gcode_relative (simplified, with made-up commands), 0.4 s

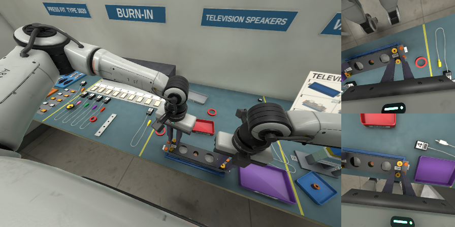R 338 -116 60, 0 0 -100, -2 -100 0, 23. L 384 84 60, 0 0 -100, 17 99 0, 23. Base. Camera 145 24 498, 64 21 -74, 31 -95 0

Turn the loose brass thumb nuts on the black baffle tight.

T1 G91 G1 X0.0 Y-0.3 Z0.0 A-0.1 B0.0 C48.0 S23.1
T2 G91 G1 X0.7 Y-0.2 Z-0.3 A-0.1 B0.3 C48.1 S22.9
